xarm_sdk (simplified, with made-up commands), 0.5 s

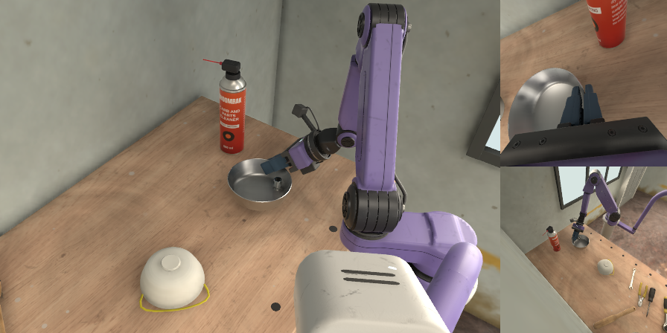R 407 -93 59, 72 22 -66, 9 -97 -22, 9. Camera -9 628 797, 41 -62 -67, -82 -57 4
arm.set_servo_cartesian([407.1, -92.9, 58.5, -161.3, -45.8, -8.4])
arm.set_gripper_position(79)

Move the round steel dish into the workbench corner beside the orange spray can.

arm.set_servo_cartesian([333.3, -181.1, 56.4, -161.3, -45.5, -21.1])
arm.set_gripper_position(0)
